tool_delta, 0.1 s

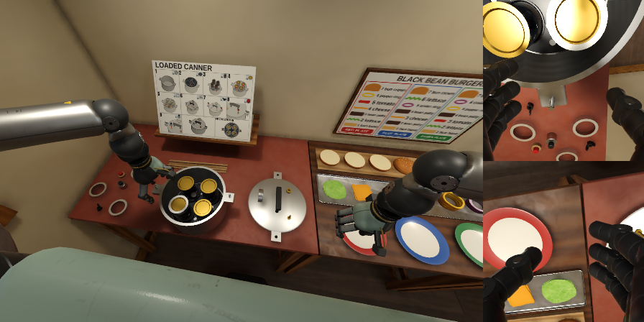R 338 582 174, -1 100 1, -98 -1 22, 45, tips 0 -30 145, 23 32 147, 0 32 147, -23 33 147. L -293 584 323, 0 100 0, -33 -1 -94, 84, tips 0 52 145, 23 -50 147, 0 -50 147, -23 -50 147. Base. Camera 1590, 0 80 60, 100 0 0

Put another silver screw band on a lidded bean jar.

R501502499500500500501t500500500i500500500m500500499r500501500 L498501500500500500501t500500501i500500500m500500500r500501500 B505491511
